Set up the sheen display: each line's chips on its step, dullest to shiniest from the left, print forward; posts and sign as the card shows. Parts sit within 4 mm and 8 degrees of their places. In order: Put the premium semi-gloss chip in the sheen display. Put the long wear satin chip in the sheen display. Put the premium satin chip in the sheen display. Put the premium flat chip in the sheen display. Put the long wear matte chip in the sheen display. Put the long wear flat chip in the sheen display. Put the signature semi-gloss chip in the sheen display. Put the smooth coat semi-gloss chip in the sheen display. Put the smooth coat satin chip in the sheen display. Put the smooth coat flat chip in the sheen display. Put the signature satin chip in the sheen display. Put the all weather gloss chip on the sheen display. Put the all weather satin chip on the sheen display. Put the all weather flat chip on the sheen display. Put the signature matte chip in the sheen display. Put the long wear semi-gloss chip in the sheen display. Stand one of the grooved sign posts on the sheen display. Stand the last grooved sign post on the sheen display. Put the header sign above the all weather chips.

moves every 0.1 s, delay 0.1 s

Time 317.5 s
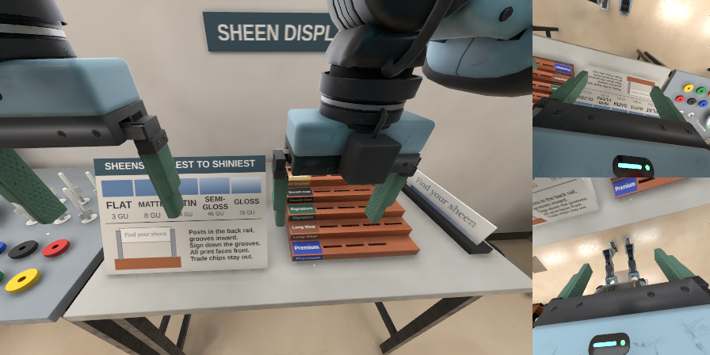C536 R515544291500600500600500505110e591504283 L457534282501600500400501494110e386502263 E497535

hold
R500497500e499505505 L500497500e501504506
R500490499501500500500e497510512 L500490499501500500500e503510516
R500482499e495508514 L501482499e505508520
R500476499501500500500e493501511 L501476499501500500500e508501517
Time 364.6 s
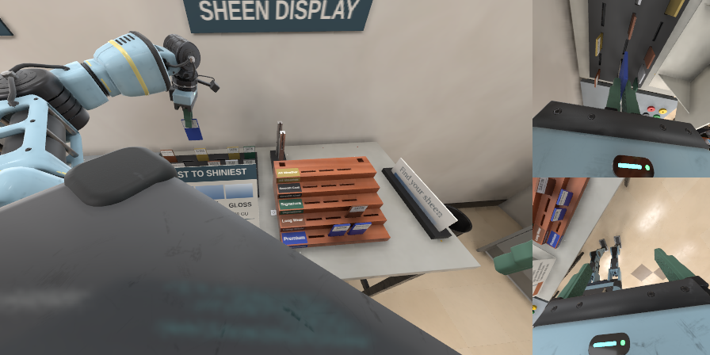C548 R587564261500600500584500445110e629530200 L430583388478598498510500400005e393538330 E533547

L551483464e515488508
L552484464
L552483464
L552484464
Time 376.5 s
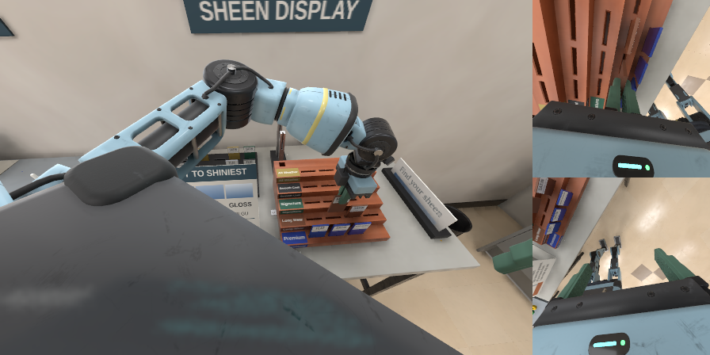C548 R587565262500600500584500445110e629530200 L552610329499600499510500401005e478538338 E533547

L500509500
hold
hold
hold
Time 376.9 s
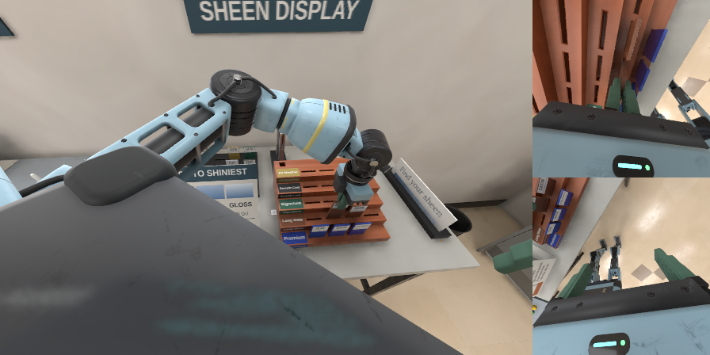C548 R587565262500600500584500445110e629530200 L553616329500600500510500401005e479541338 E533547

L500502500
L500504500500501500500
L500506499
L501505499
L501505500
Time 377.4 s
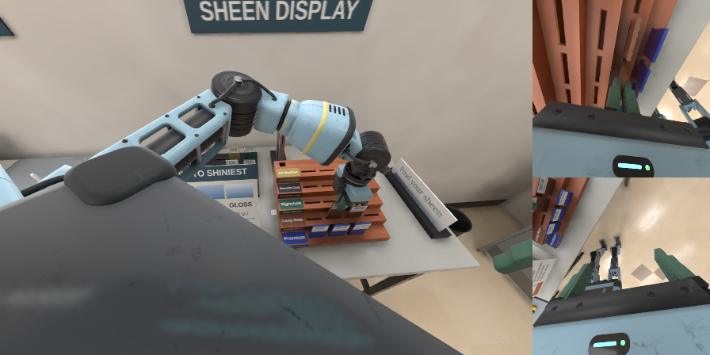C548 R587565262500600500584500445110e629530200 L553617329499600500509500400005e480542338 E533547

L500505500
L500506500
L500505500
L500505500
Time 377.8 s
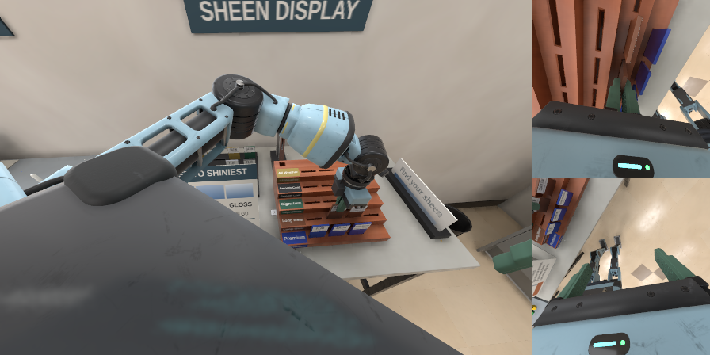C548 R587565262500600500584500445110e629530200 L553620329500600500509500400005e480543338 E533547

L500505500
L500505500
L500505500
hold
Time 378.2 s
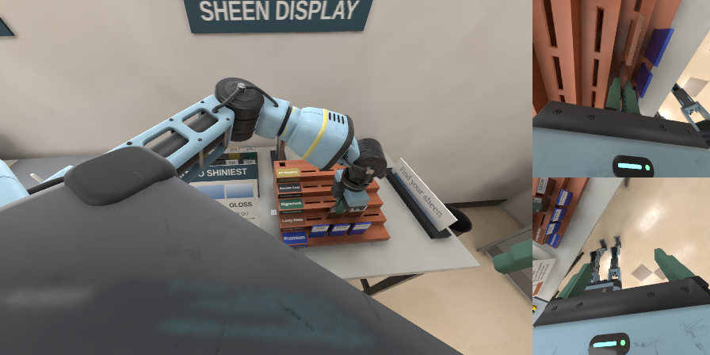C548 R587565262500600500584500445110e629530200 L553622329499600500509500400005e480544337 E533547

hold
L500500500
hold
L500500500500500500523
hold
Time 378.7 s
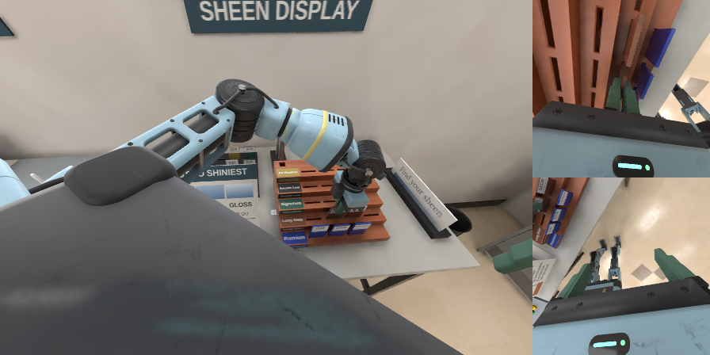C548 R587565262500600500584500445110e629530200 L553623329499600500509500400005e481545337 E533547

hold
hold
L500498500
L500487500e499489500
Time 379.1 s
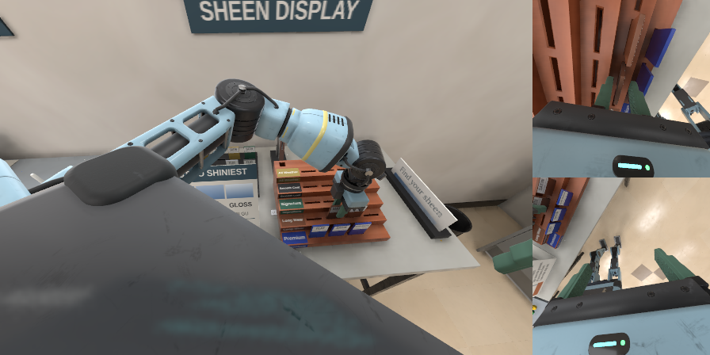C548 R587565262500600500584500445110e629530200 L553623329499600500509500400028e481545337 E533547

L499472501
L496456502
L490445503
L480441506500500501500
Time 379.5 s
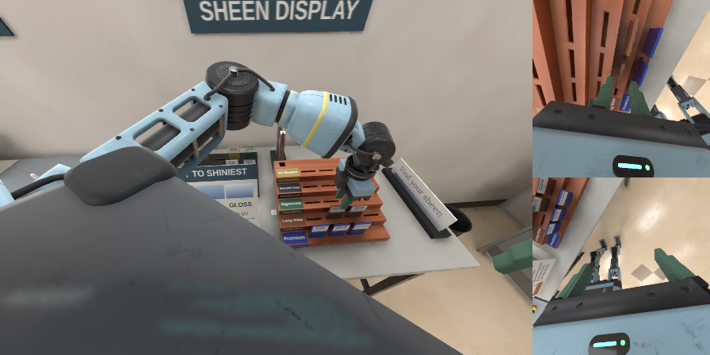C548 R587565262500600500584500445110e629530200 L552612329500600500509500400028e478538338 E533547

L468446509500500502500
L456455513500499503500
L448465515499500503500
L442474517499500503500e446485507
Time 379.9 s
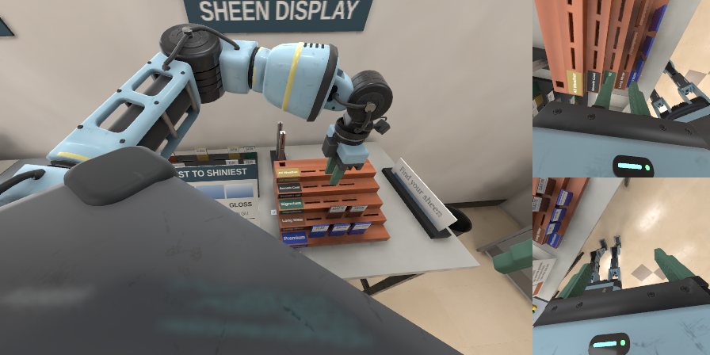C548 R587565262500600500584500445110e629530200 L536587334497600500510501400028e464525341 E533547

L439482518499500503500e444490504
L436488518499500504500e442497502
L436492518500500504503e442501498
L436495518500500504500
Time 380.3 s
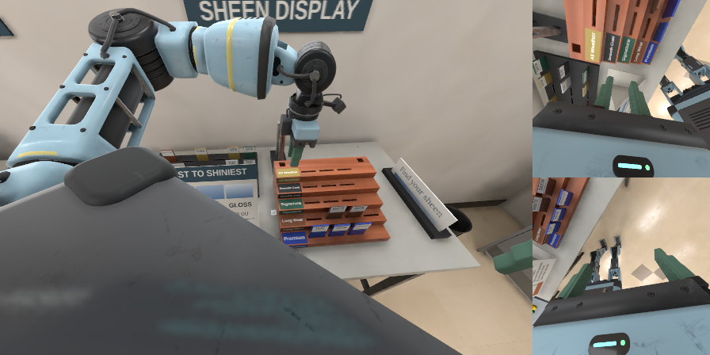C548 R587565261500600500584500445110e629530200 L513579340494600500509500400028e439521343 E533547

L436494519499500504500
L435496519499500504500
L435496519500500503500
L436499518500500504500e449514481
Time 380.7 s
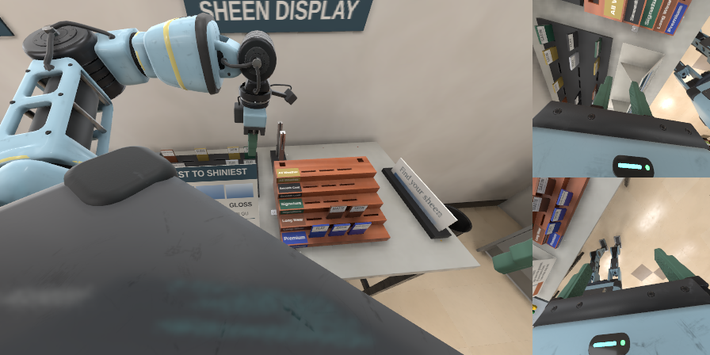C548 R587565262500600500584500445110e629530200 L482576349489599499509500400031e415524339 E533547

L435503519499500504500e454516479
L436508519499500504500e457522478
L437514518500500504500e460524476
L440522517500500503500
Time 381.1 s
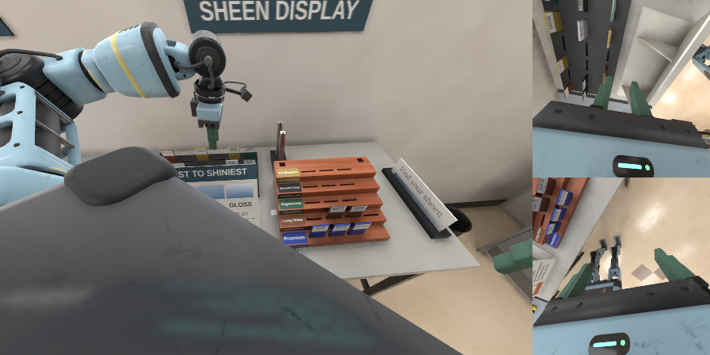C548 R587565261500600500584500445110e629530200 L454578357485599498509500400031e394532330 E533547

L443529517500500503500
L450540515500500503500
L458548512500500503500
L469554509
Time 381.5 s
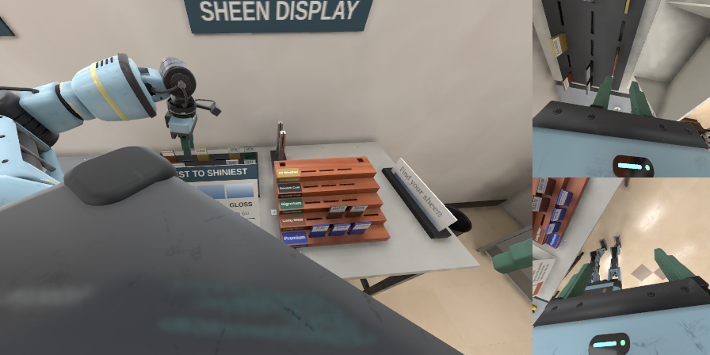C548 R587565262500600500583500445110e629530200 L431593363481598498510500400031e380543320 E533547

L479554506
L488549503
L494540501
L498528500
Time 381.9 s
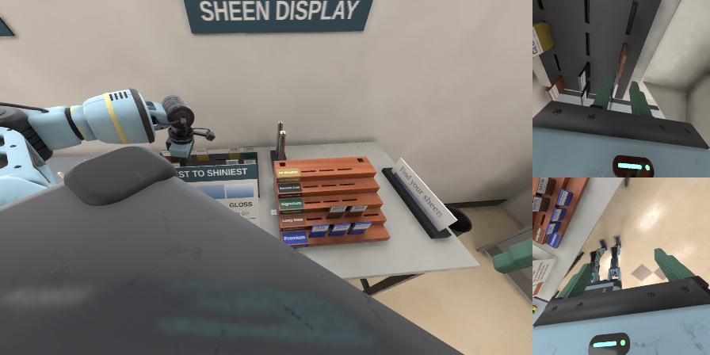C548 R587565262500600500583500445110e629530200 L423615366480598498510500400031e377547316 E533547

L499520500
L500510500
hold
hold
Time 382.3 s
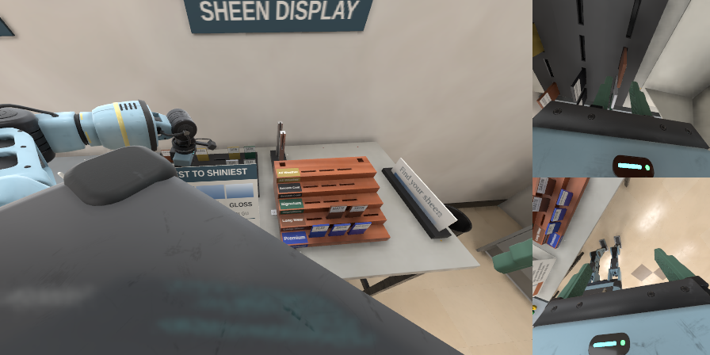C548 R587565262500600500584500445110e629530200 L422622366480598498510500400031e378548317 E533547

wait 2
L499510501500501501500
L498520501
L498521501
L499515501
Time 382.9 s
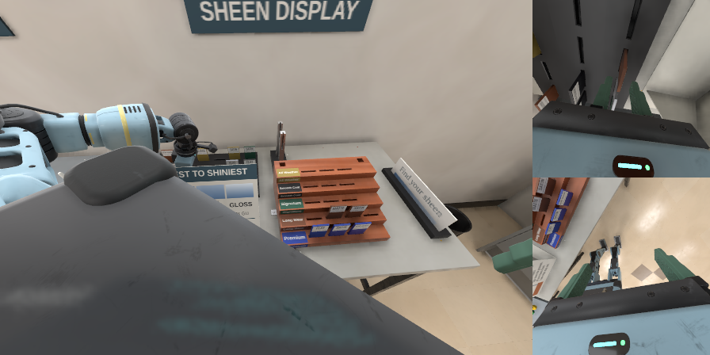C548 R587565262500600500584500445110e629530200 L422627366479598498509500400031e379548319 E533547

L500509500
L501505500500500500469
L500502500
hold
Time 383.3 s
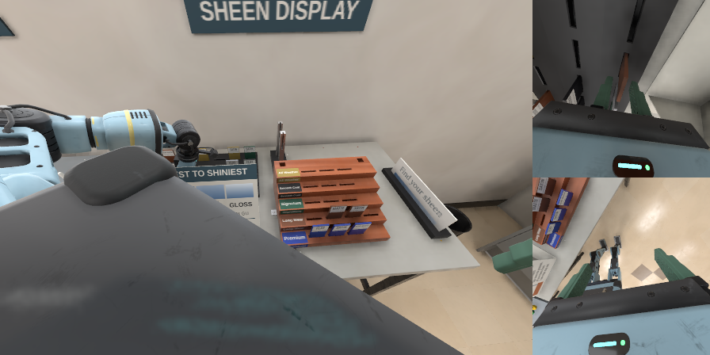C548 R587565262500600500584500445110e629530200 L421631366479598498509500400030e380548320 E533547

hold
L500498500
L500487500
L501473500
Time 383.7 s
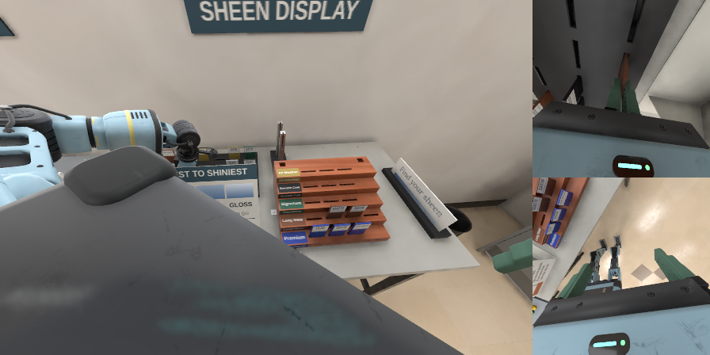C548 R587565262500600500584500445110e629530200 L422631366479598498509500400005e380548320 E533547

L504457499
L508446498
L515441496
L522442493
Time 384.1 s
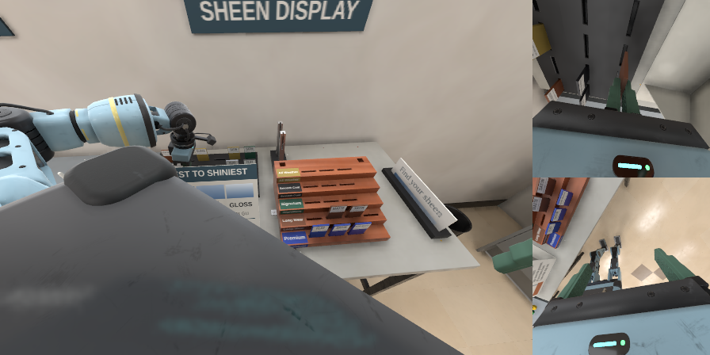C548 R587565262500600500584500445110e629530200 L423614366479598499509501400005e377547317 E533547

L530446490
L536450488e518483519
L542455486e525478523
L547460484e529476524
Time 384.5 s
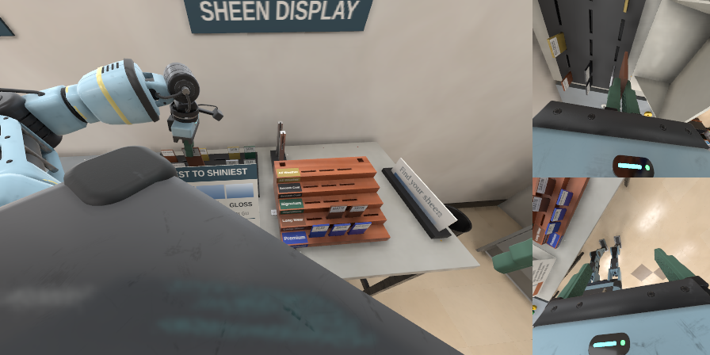C548 R587565262500600500583500445110e629530200 L435590361479598498509500400005e382542322 E533547

L551466482e535475525
L553470481e538474523
L555475481500499500500e543474522
L556478481e546474519
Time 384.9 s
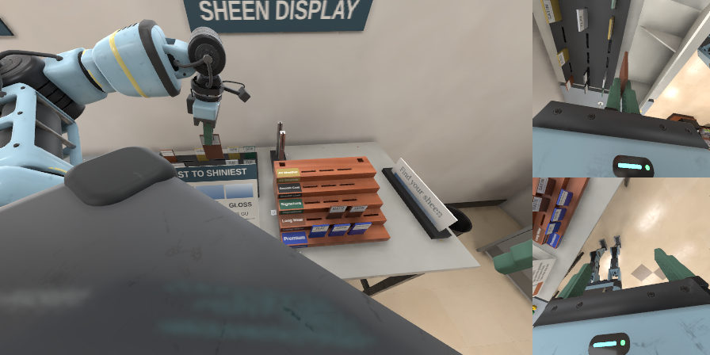C548 R587565261500600500584500445110e629530200 L457574354479598499508500400005e396531332 E533547

L557480480e549475516
L557481480e551475512
L557484480e553471506
L557487480e555474502
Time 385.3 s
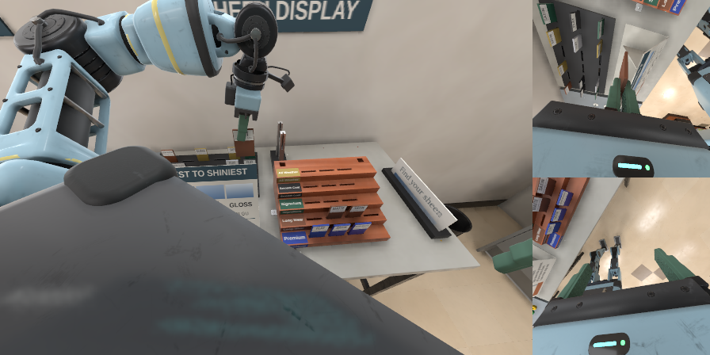C548 R587565262500600500584500445110e629530200 L479566346478598498509500400005e418520339 E533547

L558493480e556481500
L558504480e557490499
L556515482
L553524482
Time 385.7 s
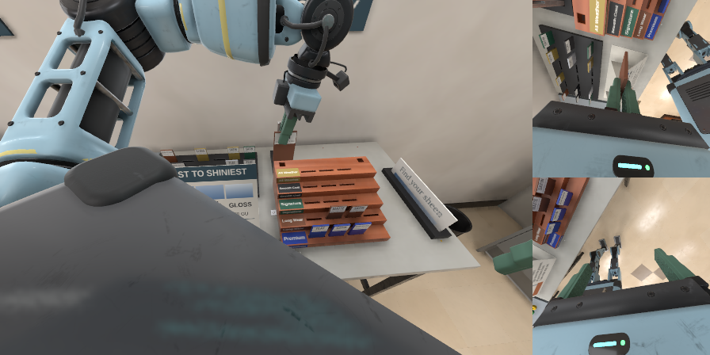C548 R587565261500600500583500445110e629530200 L507562336478598498509500400005e443511339 E533547

L545539484
L537549487
L527556492
L519560494
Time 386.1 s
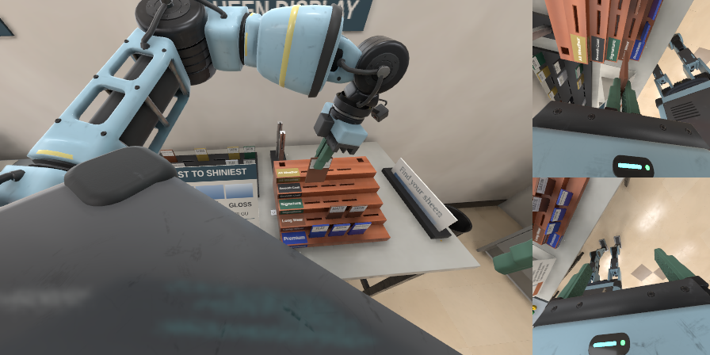C548 R587565261500600500583500445110e629530200 L526574330478598498509500400005e464517339 E533547

L512560496
L507556498
L503548499
L501538499
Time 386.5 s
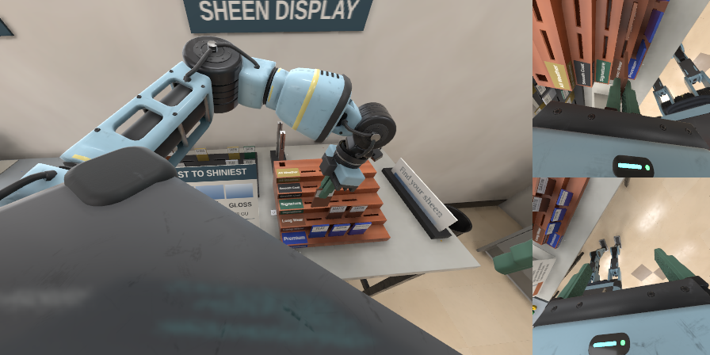C548 R587565261500600500584500445110e629530200 L534602327478598498509500400005e472531339 E533547

L500527500
L500520500
L500510500
hold
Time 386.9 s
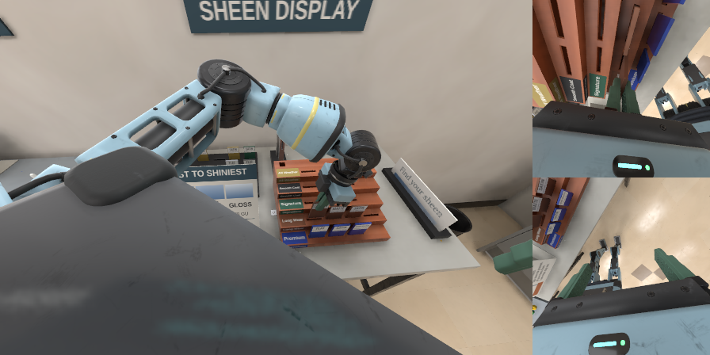C548 R587565261500600500584500445110e629530200 L535615327479598498509500400005e475538340 E533547

L500500501
hold
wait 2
L500501500
L500503500
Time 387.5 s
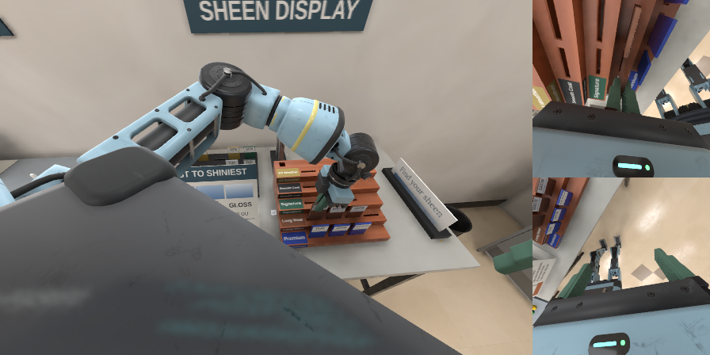C548 R587565261500600500584500445110e629530200 L535616327479598498509500400005e475539340 E533547

L499505501
L500505500
L500505500
L500505500
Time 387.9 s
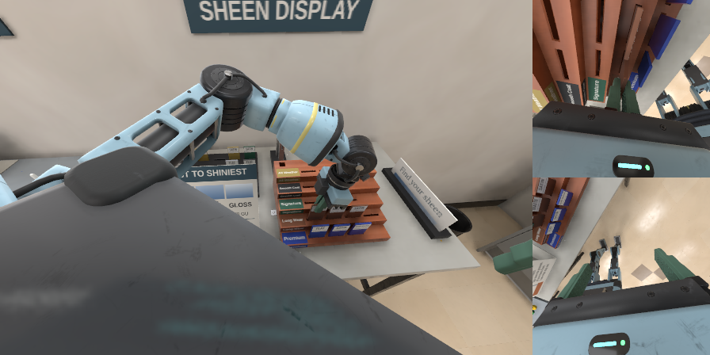C548 R587565261500600500584500445110e629530200 L535618327479598498509500400005e475540340 E533547

L500505500
L500505500
L500507500
L500505500
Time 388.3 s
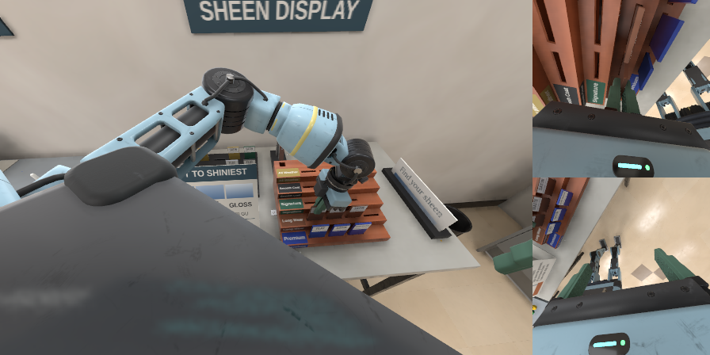C548 R587565261500600500584500445110e629530200 L535620327479598498510500400005e475541340 E533547

L500505500
L500505500
L500504500
hold
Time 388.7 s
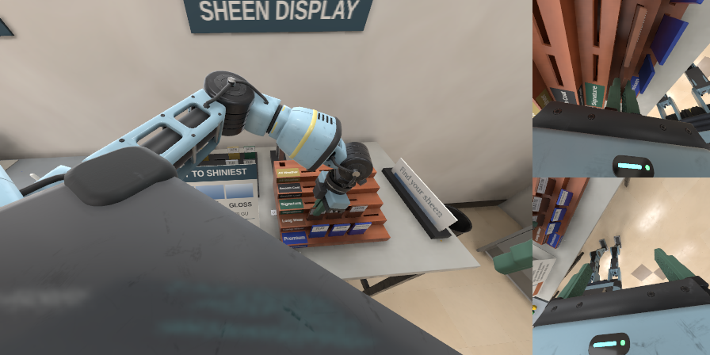C548 R587565261500600500584500445110e629530200 L535623327479598498510500400005e475542340 E533547

hold
hold
L500500499500500500523
hold
hold
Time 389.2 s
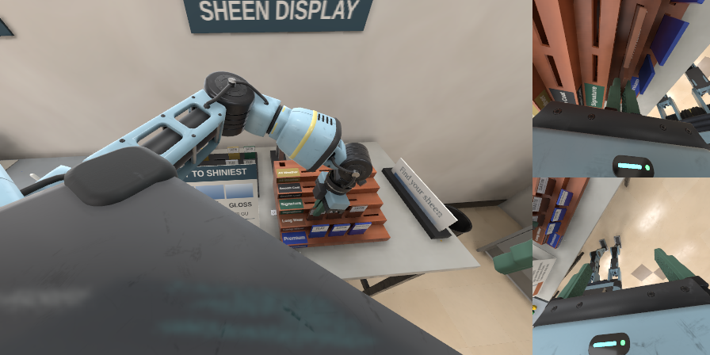C548 R587565261500600500584500445110e629530200 L535623327479598498510500400005e475543340 E533547

hold
hold
hold
L500493501
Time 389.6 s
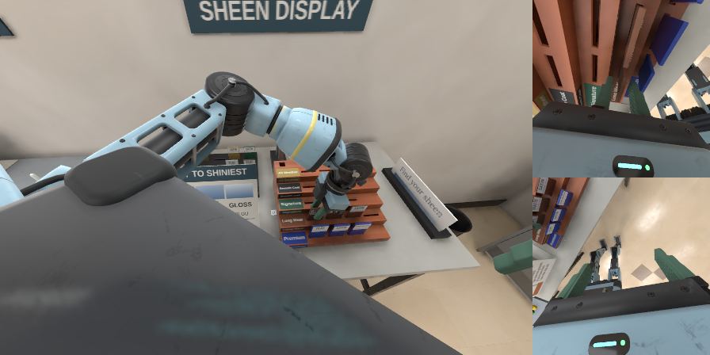C548 R587565261500600500584500445110e629530200 L535623327479598498509500400028e475543340 E533547

L500481501
L494470505500500499500
L482463514500500498500
L469466525500500497500
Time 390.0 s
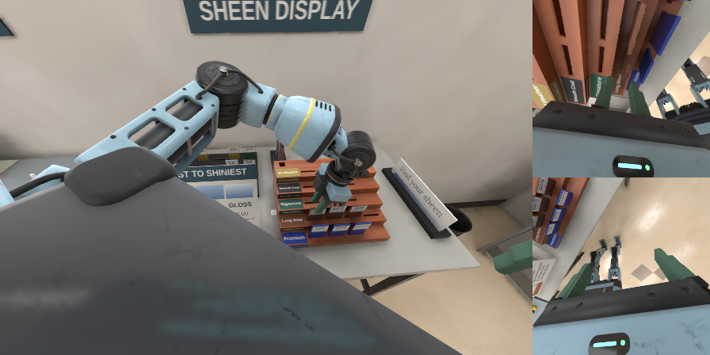C548 R587565261500600500584500445110e629530200 L534616328479598498509500400028e473538340 E533547

L458476533500500496500
L452485537500500495503e439490509
L452487537500500495500e439492505
L453487537500500495500e441496500
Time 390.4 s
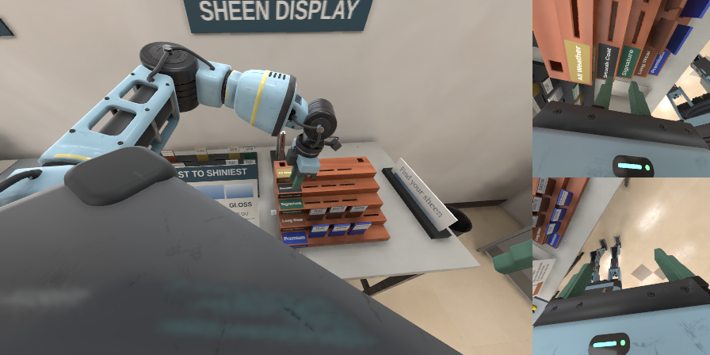C548 R587565261500600500584500445110e629530200 L514604343487599499509500400031e450532345 E533547

L451489538500500495500
L451493538501500495500
L451503538500500495500
L457516534500500496500
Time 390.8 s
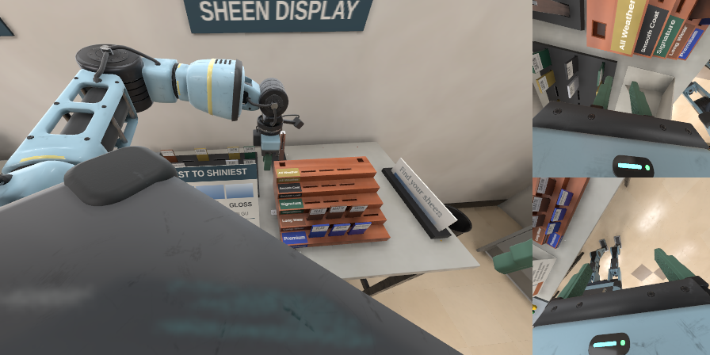C548 R587565262500600500584500445110e629530200 L493600359495600499509500400031e424532344 E533547

L464531528501500497500
L475539519501500498500e484515496
L487537511e495512499
L495531505500500499500e501510501
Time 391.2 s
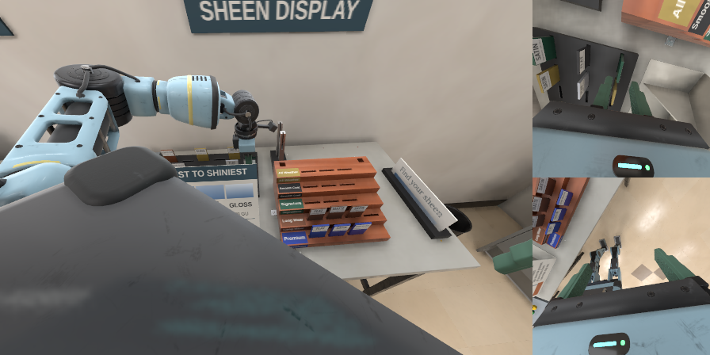C548 R587565261500600500583500445110e629530200 L479613370500600500509500400031e411539341 E533547

L499523501
L500514499
hold
hold
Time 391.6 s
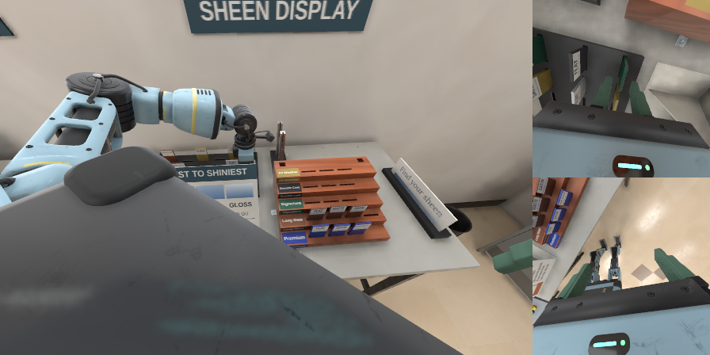C548 R587565262500600500583500445110e629530200 L478622371500600500509500400031e412542341 E533547

L500500500
hold
L500505500
L501515498
L502520498
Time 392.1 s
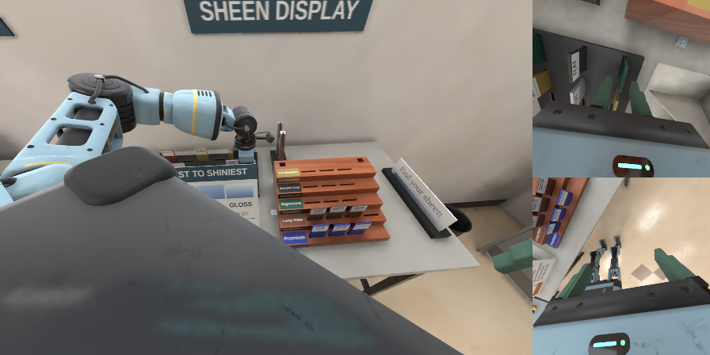C548 R587565262500600500584500445110e629530200 L478624371500600500509500400031e412543341 E533547

L501518499
L500512500
L500507500
L500503500500501500469
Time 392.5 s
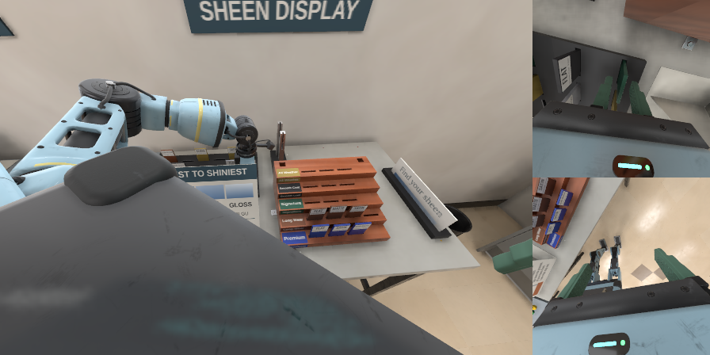C548 R587565262500600500584500445110e629530200 L479631370500600500509500400031e414546342 E533547

hold
hold
hold
hold
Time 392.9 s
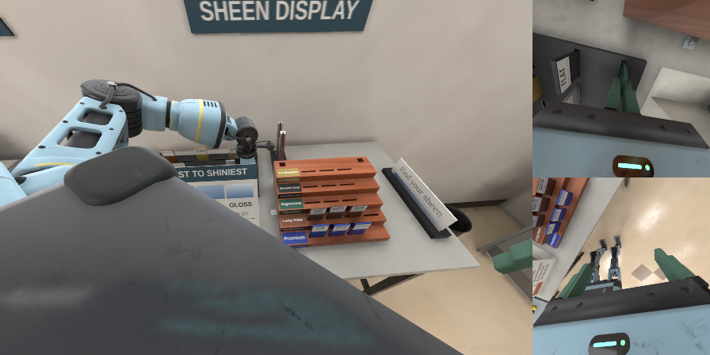C548 R587565262500600500584500445110e629530200 L479631370500600500509500400006e414546342 E533547

hold
L500493500
L500480500
L502464500
L505450499500499501500e496479498
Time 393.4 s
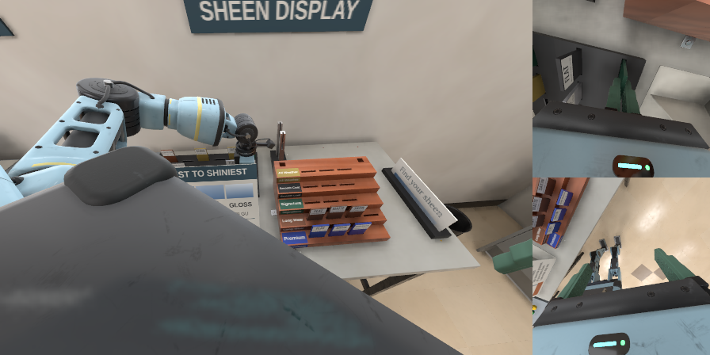C548 R587565262500600500584500445110e629530200 L479627370500600500509500400005e413545342 E533547

L512442496e502476499
L521441494e510477501
L532446491e521477504
L543460486e534480507
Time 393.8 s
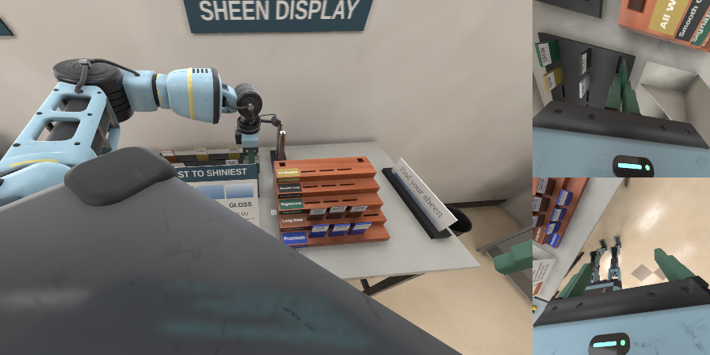C548 R587564261500600500584500445110e629530200 L484603369500600500509500400005e413535341 E533547

L553472484e544483508
L559482482e551487506
L560495481e555493505
L561502481e556497501
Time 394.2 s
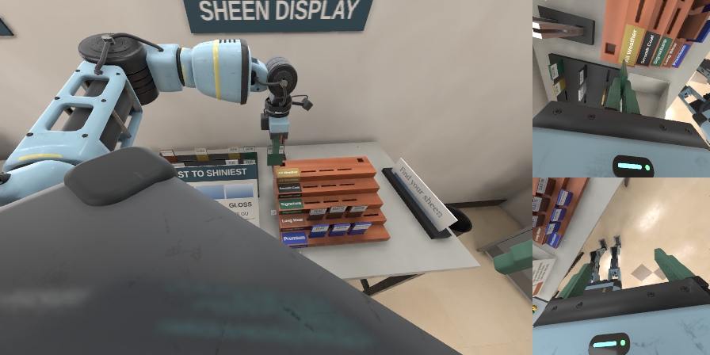C548 R587565261500600500584500445110e629530200 L506590362499600499509499400005e432528344 E533547

L561509481
L561509481501500499500
L560513481
L561513481
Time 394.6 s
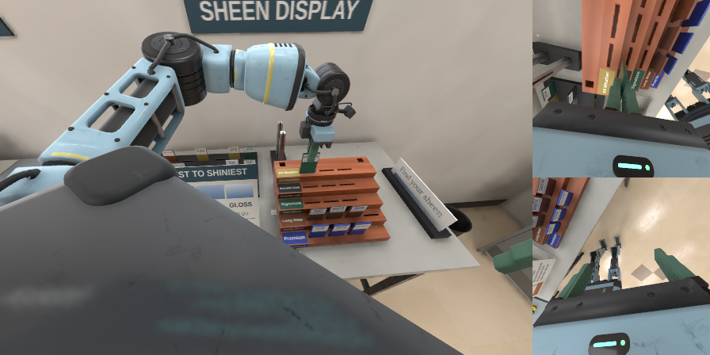C548 R587565262500600500584500445110e629530200 L529591355499600499509499400005e457528343 E533547

L560513482
L557514482
L547518485
L532524490
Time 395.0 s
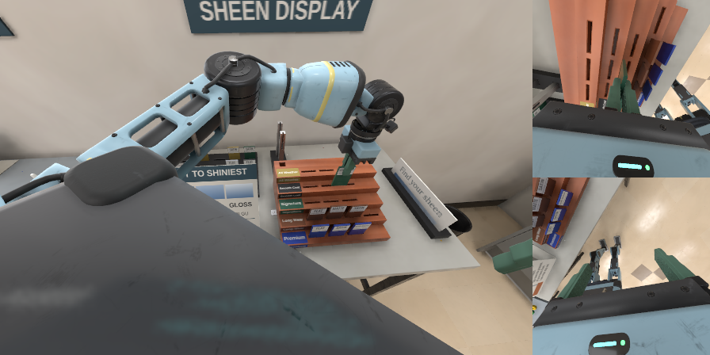C548 R587565262500600500584500445110e629530200 L555597346499600499509499400005e483535335 E533547

L518526496
L507521500
L501513501
L500506500501500500500
